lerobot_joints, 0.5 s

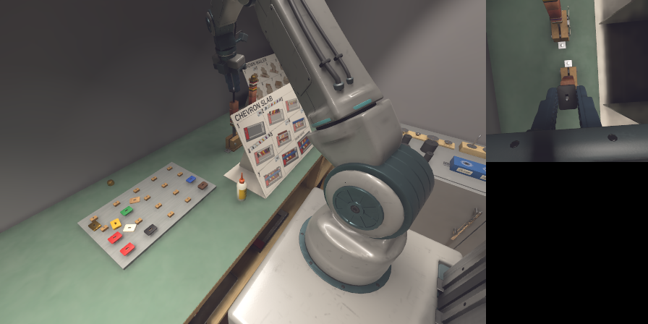R joints 12 42 -26 76 4 56 -122, 596 -337 270, 0 -27 -96, -100 1 -1, 22. Torso joints 586. Base. Camera 82 300 562, 46 -63 -62, -80 -60 1
{"j1.pos": 11.8, "j2.pos": 41.9, "j3.pos": -25.8, "j4.pos": 76.4, "j5.pos": 4.0, "j6.pos": 56.3, "j7.pos": -121.9, "grip.pos": 20, "t1.pos": 585.5, "forward.pos": 0.0, "left.pos": 0.0, "turn_left.pos": 0.0}

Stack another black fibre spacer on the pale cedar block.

{"j1.pos": 11.9, "j2.pos": 43.1, "j3.pos": -25.4, "j4.pos": 77.6, "j5.pos": 4.1, "j6.pos": 53.9, "j7.pos": -121.6, "grip.pos": 11, "t1.pos": 585.6, "forward.pos": 0.0, "left.pos": 0.0, "turn_left.pos": 0.0}
